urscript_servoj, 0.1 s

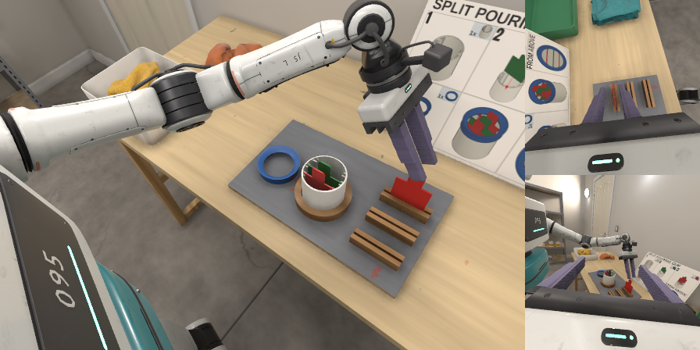R joints 6 39 37 113 -55 91 -43, 374 -272 1163, 31 95 -7, 95 -31 1, 128. L joints 67 7 -45 58 -112 84 -40, 619 -18 956, 12 -52 -84, -97 -23 0, 32. Torso joints 379. Base. Camera 243 -159 1424, 27 53 -80, 80 -59 -12
servoj([0.1025, 0.6833, 0.6537, 1.9758, -0.9558, 1.5945, -0.7587]) # right
rq_move(0) # right
servoj([1.1635, 0.1291, -0.7898, 1.0174, -1.9560, 1.4577, -0.7004]) # left
rq_move(192) # left
set_torso([0.379])
set_base([0.000, 0.000, 0.0000])

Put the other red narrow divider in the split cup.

servoj([1.1558, 0.1353, -0.7878, 1.0332, -1.9590, 1.4509, -0.6900]) # left
set_base([0.000, 0.000, 0.0002])
